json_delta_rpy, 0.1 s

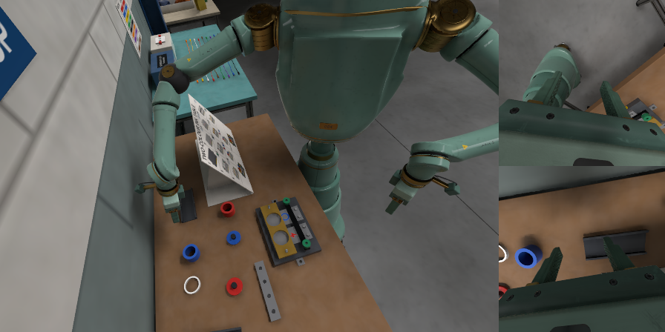R 475 -495 97, 11 -16 -98, -82 -57 0, 70. L 337 225 142, -1 0 -100, 84 -54 0, 66. Base. Camera 802 -66 806, -61 -23 -76, -24 97 -10

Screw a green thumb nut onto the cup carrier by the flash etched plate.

{"right": {"position": {"x": -14.6, "y": -16.5, "z": -3.2}, "rotation": {"roll": 0.0, "pitch": -0.2, "yaw": -1.0}}}
